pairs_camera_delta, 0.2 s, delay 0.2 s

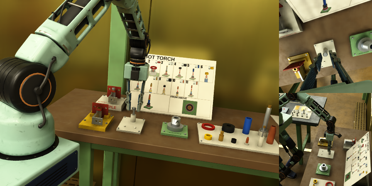R -23 55 1118, -8 95 30, 98 13 -13, 31. Camera 472, 9 -95 -30

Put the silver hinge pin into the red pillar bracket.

grip=-22
